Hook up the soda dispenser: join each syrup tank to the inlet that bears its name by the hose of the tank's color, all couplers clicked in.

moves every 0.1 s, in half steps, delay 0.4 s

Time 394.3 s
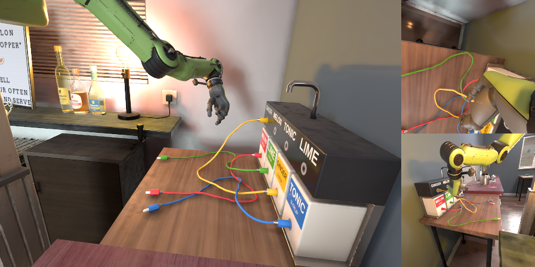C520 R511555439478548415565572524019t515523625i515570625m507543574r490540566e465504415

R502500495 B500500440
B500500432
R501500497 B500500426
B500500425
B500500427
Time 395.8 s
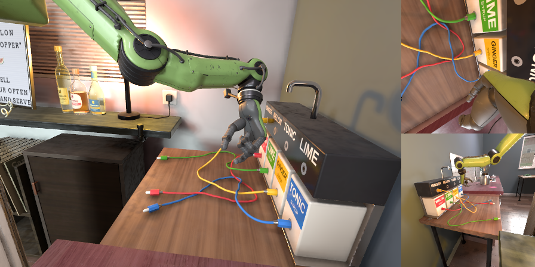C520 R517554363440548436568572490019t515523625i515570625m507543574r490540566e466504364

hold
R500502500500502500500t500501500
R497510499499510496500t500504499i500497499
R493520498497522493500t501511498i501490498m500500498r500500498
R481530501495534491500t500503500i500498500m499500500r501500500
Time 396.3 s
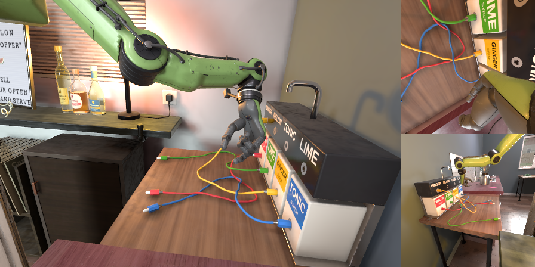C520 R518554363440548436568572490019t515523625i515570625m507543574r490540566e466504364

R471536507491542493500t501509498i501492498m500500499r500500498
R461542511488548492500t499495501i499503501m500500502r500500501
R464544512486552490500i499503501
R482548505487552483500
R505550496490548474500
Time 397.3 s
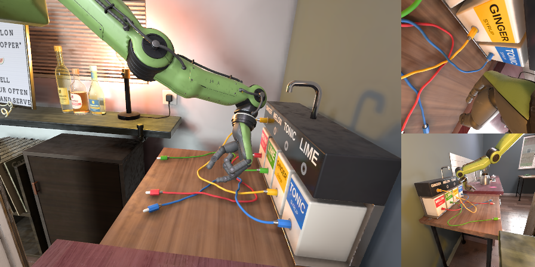C520 R510573366422558477558553438015t515526624i515568625m506543575r490540566e469501373

R393528539468542510500
R392518537466536511500
R398512535464532512500
R411510530466528507500
R428508523469524503500
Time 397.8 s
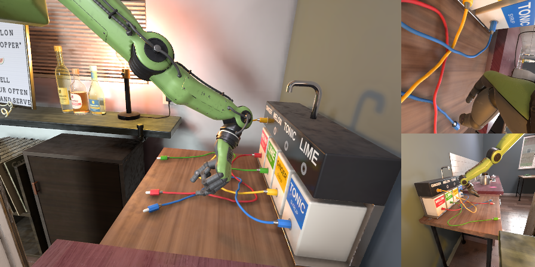C520 R495585372420560495533536413015t515526624i515568625m506543575r490540566e467503378

R450510515473518497500
R469508510480512493500
R486506503
R496502500497502499500
hold
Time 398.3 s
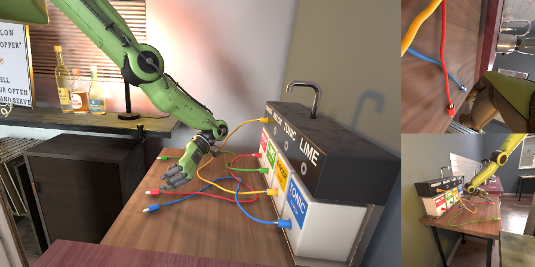C520 R472588379416554499507509401015t515526624i515568625m506543575r490540566e459508386

R501500502
hold
R500502500499500498500
R497514499496502491500
R495526498495502482500
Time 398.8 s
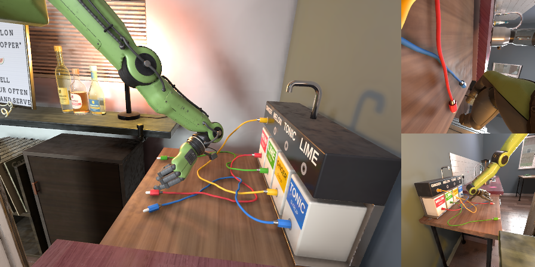C520 R470589380418557499504503400015t515526624i515568625m506543575r490540566e458509387

R496530500497500480500
R496528500498498479500
R496522501502498482500
R494516500501498487500
R498508501502498493500
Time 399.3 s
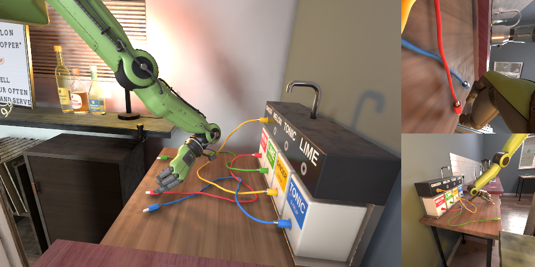C520 R469593380423563498503500400015t515526624i515568625m506543575r490540566e455511386

hold
hold
hold
Rt500506500i500495500
hold
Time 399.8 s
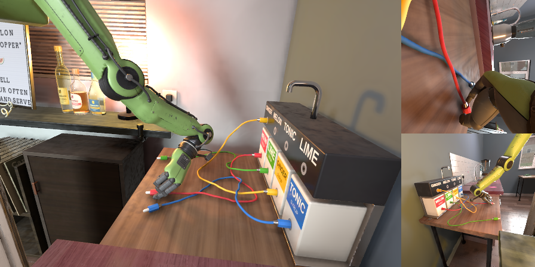C520 R469597380430572497505500400015t515526624i515568625m506543575r490540566e448517380

Ri500495500
Rt500504500i500494500
Rt500504500
Rt500501499i500498499
Rt501512496i502488496m500500498r500500499
Rt502523491i504477490m500500497r500500497
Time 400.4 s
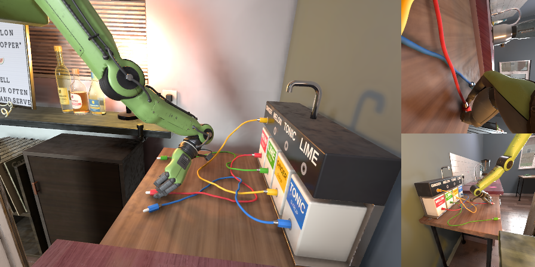C520 R469597380430572497505500400007t515531624i515563626m506543575r490540566e448517380

Rt504530487i506471486
Rm500500497r500500497
R500498500499500503500m500500497r500500497
R500494500498502505500m500500497
R503486501500502511500m500500497r500500497
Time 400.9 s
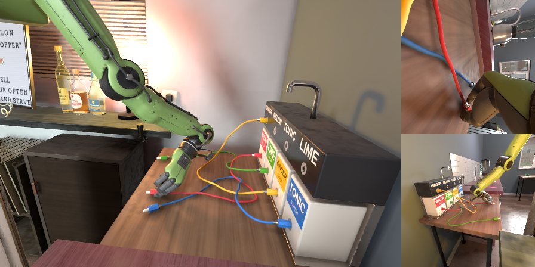C520 R469597380430572497505500400004t515533624i515560625m507544573r490540564e448517380

R504480500500500517500
R506474500503500520500m500500497r500501497
R506472500503498520500
R504472500505498519500m500500497r500501498
R502476499506496517500
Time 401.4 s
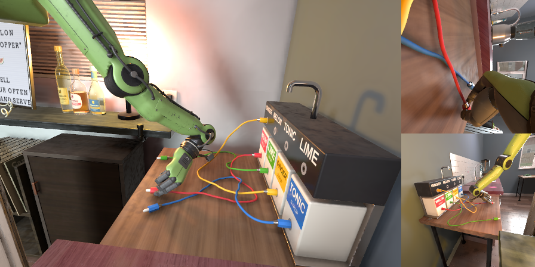C520 R469595380427568497504500400003t515534624i516560625m507544568r490540560e450516382

R502482499505498513500m500500497r500501499
R500492500
R501496502501500502500
Rm500501499r500501499
hold
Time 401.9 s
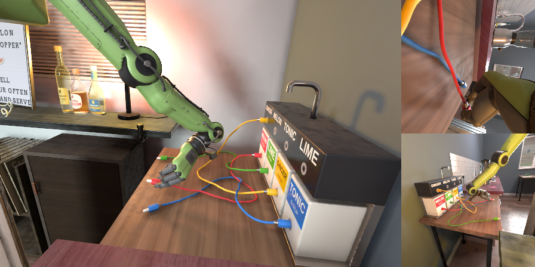C520 R470588380416555498505505400003t515534624i516560625m507544565r490541557e458510387

R510500498506496500500
R529498493517490500500
R551496489528482500500
R567494490536474499500
R571490490539466502500
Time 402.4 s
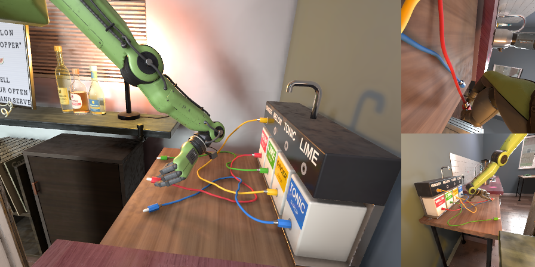C520 R470587380415553499505506400004t515534624i516560625m507545562r490543556e459509387

R567486491540458504500
R560482494538454505500
R551478500534450506500
R541476506531448508500
R533474509529448508500
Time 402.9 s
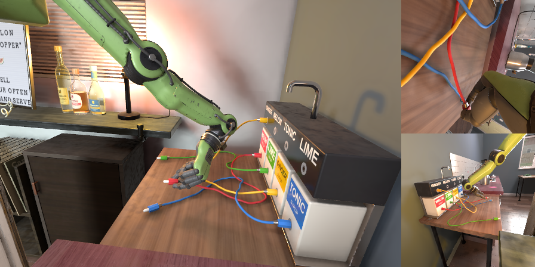C520 R486585377415553494530537412004t515534624i516560625m507545562r490543556e462507382

R531472509526446507500
R531470509524446506500
R532470511523444504500
R537470512521444505500
R540470515519442504500
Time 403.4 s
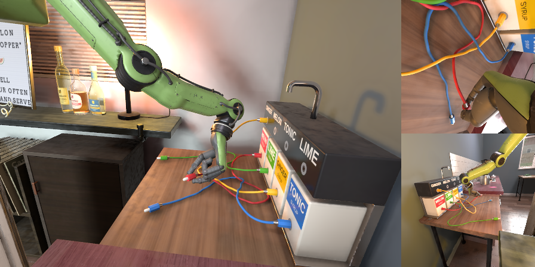C520 R497579377421553470560560447004t515534624i516560625m507545562r490543556e459510375

R542472516517442500500
R543472518515442499500
R543474518513442499500
R540476521510440498500
R539478524508440499500
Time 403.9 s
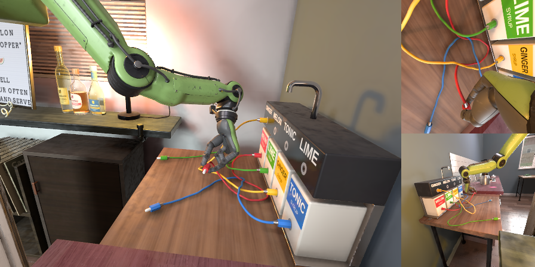C520 R506572379438558446573567489004t515534624i516560625m507545562r490543556e457512370

R536480527506440498500
R535480530503440497500
R530482529501440497500
R529480532499440496500
R528480534498440494500
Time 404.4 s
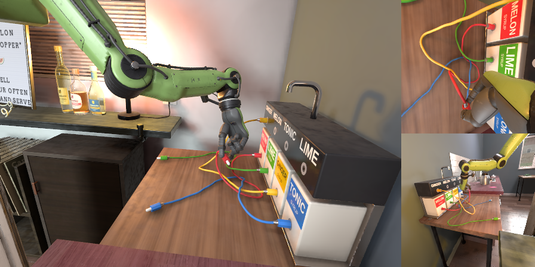C520 R518566383473564428568566533004t515534624i516560625m507545562r490543556e457512368

R526480535495440493500
R527478537495440491500
R528476539492440490500
R528476539491444488500
R529476536489448489500
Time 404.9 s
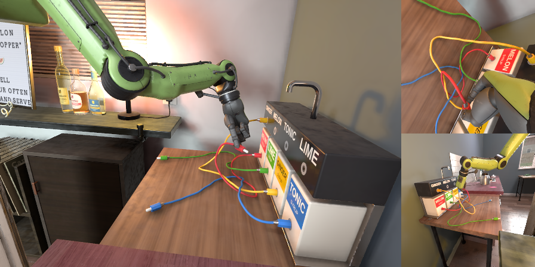C520 R529560392521564426540564566004t515534624i516560625m507545562r490543556e455514368

R534478532489456489500
R540482525490464491500
R542488516491476493500
R541492508492488497500
R530496501496496500500
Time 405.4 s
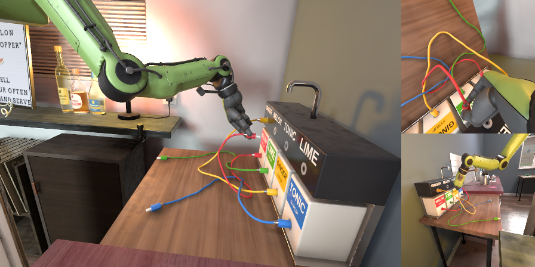C520 R537554401557555439514567573004t515534624i516560625m507545562r490543556e453515368

hold
hold
hold
hold
hold
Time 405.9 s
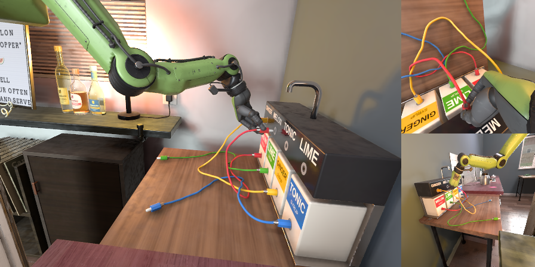C520 R547552404567549445506571570004t515534624i516560625m507545562r490543556e457512372

hold
R499500503
R499500503
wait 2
R503500503
R506500504501502502500
R510500503
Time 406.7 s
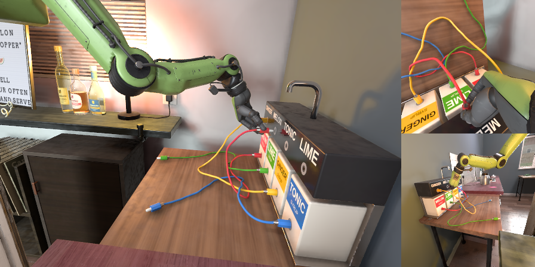C520 R547552404567549445506571570004t515534624i516560625m507545562r490543556e457512372

R509498501
R511498500
R510500498498500501500
hold
hold
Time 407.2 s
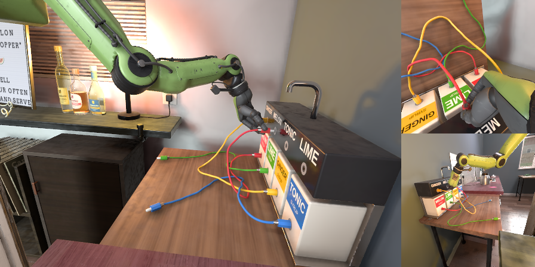C520 R548552404566550444506571570004t515534624i516560625m507545562r490543556e458511373

hold
R509500501t503531486i506469484
R513498499t504533484i507466482
R519496499t503534484
R525494499
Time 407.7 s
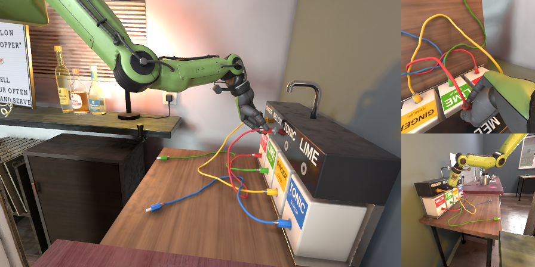C520 R549552404566550444506571570004t516534624i516560625m507545562r490543556e460510374

R529494497i507466481
R531490497499498498500
R532492499t503534483
R532494500
R533490496
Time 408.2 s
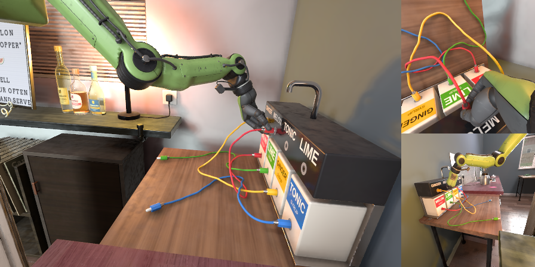C520 R551552404566550443506572569003t516534624i516560625m507545562r490543556e461508376

R531488492500500496500
R531490492
R531496492
R531494492
hold
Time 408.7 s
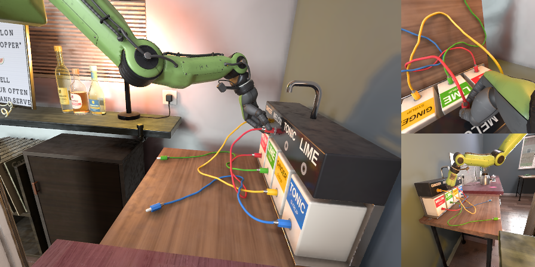C520 R552551404565550443505573569003t519535623i516561625m507545562r490543556e462507377

R519496495
R507500497503500497500
R501502497503500497500
R497504497
hold
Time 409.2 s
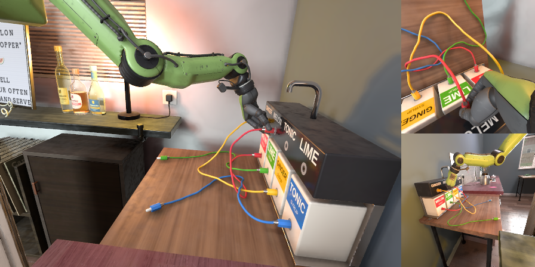C520 R552551404565550443505573569003t520535623i516561625m507545562r490543556e462507377

hold
hold
R504498499
R507496497
R514494497498500501500
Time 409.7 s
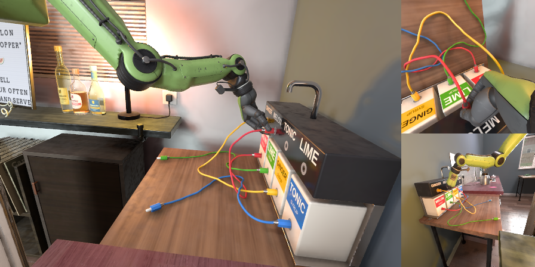C520 R551552404566550444506571570003t517535623i516560625m507545562r490543556e461509375

R518492497
R518492497t503533483i507466482
hold
hold
R521494494
R523494493
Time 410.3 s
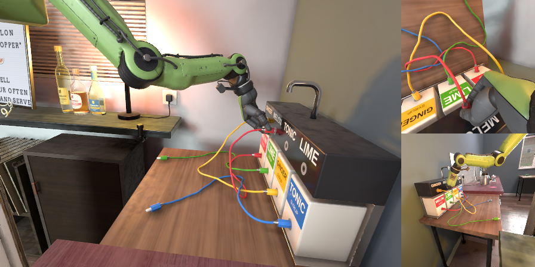C520 R551551404566550443505572569003t518535623i516561625m507545562r490543556e462508376

R524494495
hold
R523494493
R522492491
R522494490
R522496491
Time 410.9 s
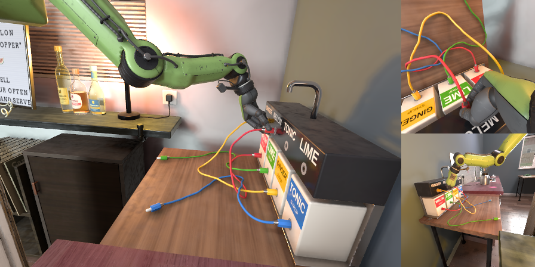C520 R552551404565550443505573569003t519535623i516561625m507545562r490543556e462507377

hold
hold
hold
R528494489499500496500
R529494487
R530494489
